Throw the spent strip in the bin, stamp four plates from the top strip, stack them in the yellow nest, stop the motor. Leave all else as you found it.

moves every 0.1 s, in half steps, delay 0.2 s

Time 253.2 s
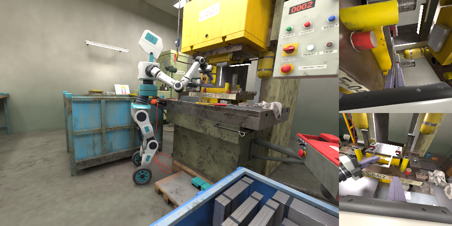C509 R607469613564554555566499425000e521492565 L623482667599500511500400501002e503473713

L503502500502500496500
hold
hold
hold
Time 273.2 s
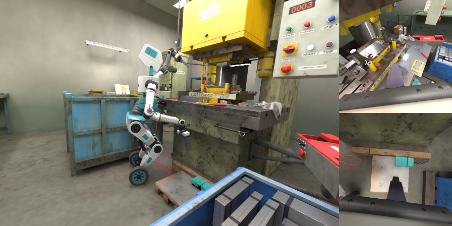C509 R545632566523597509554495416000e458549545 L552431659577561480476499403000e481435729

R500458500e500460500 L500460500e500460500
R500458500e500460500 L501460501e500460500
R500460500e500460500 L500460500e500460500
R500460500e501460499 L500458500e500460500
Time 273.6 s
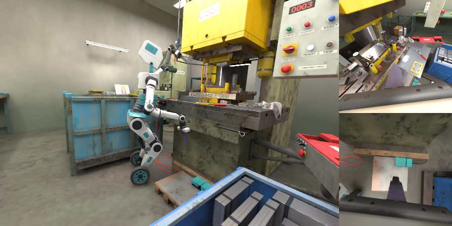C509 R545624566523597509554495416000e458540545 L552423659577561480476499403000e481426729

R500460500e501460499 L500458500e500460497
R500462500e500460500 L500460500e500460500
R500462500e501460501 L500462500e500460500
R500460500e501460501 L500462500e500460500
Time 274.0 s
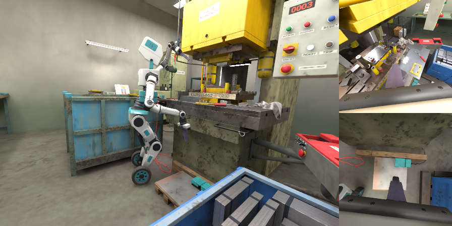C509 R545615566523597509554495416000e459531545 L552414659577561480476499403000e481418729

R500460500e501460501 L500462500e500460500
R500466500e500462503 L500466500e503462503
R500472500e503464506 L500472500e503464506
R500480500e503472503 L500480500e501474504
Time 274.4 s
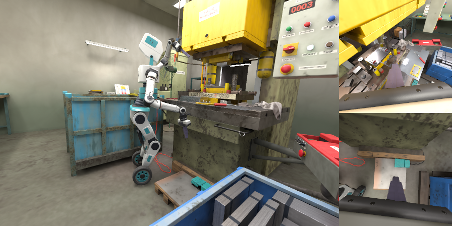C509 R545606565523597509554495416000e459523545 L552405659577561480476499403000e481409729

R499488501e500484500 L500486500e500484500
R499494501e500494500
R500496500
hold
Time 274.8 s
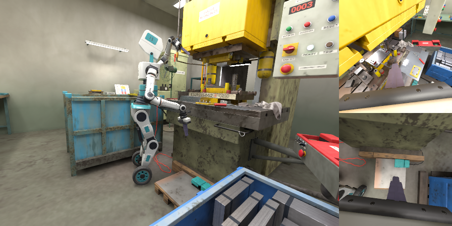C509 R545602566523597509554495416000e459517546 L552401659577561480476499403000e481403731

hold
hold
hold
hold
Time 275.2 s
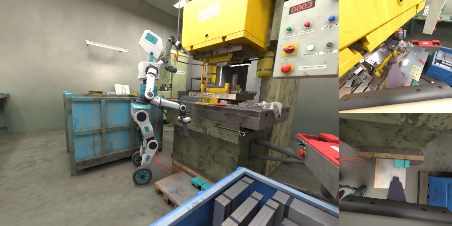C509 R545602566523597509554495416000e459516546 L552400659577561480476499403000e481403731

hold
hold
hold
hold
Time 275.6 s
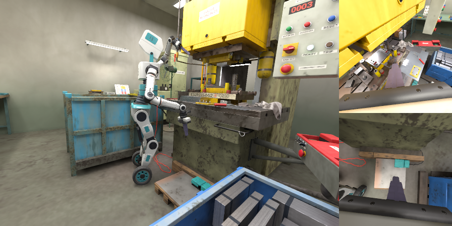C509 R545601566523597509554495416000e459516546 L552400659577561480476499403000e481403731

hold
hold
hold
hold
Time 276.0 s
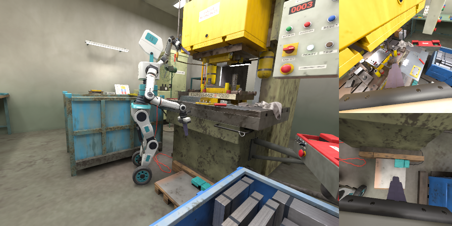C509 R545601566523597509554495416000e459516546 L552400659577561480476499403000e481403730

hold
R510474496503500495500 L508514503493494498500
R520446493506502489510 L517528507485488495510
R526424490509504486507 L524540508479484492507
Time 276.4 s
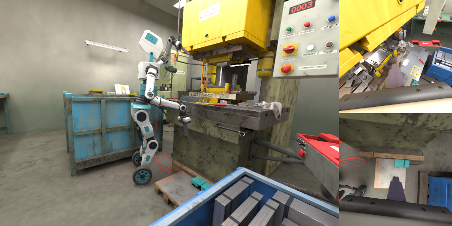C509 R545601566523597509554495416000e459516546 L552400659577561480476499403000e481403730

R532410490512504484509e481482479 L528548510475480490508
R535402488512504481500 L529552509472480490500
R536402486512504481511 L531552510471480491500
R536400486512504481500 L529550511471478491500
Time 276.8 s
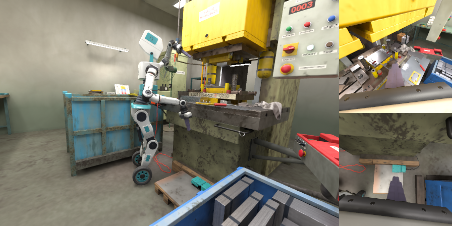C509 R551586564533593515552495415000e455512541 L557408661582554481487485402008e484409737

R536400486512504481505 L529552511472478490508
R536400486512506481500 L529552511472478490500
R536400486511506479503 L531552510471480491511
R535400488511504479500e499498499 L529552511471480491500
